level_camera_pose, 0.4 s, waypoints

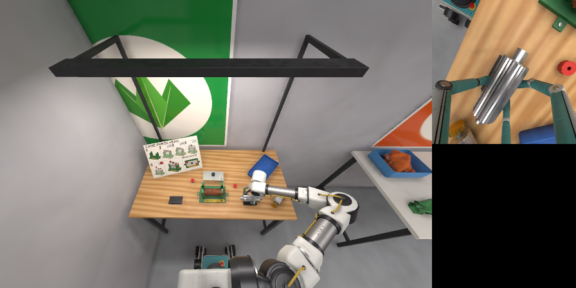R 248 1061 398, 0 100 -1, 1 1 100, 42, tips 0 -34 199, 18 16 197, -18 16 198. Base. Camera 1112, 0 76 66, 100 1 0
R562765349500600499501501600042t500500500i500500500m500500500 B500500500

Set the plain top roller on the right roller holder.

R562771349500600500501500600027t500514497i493490497m507490497
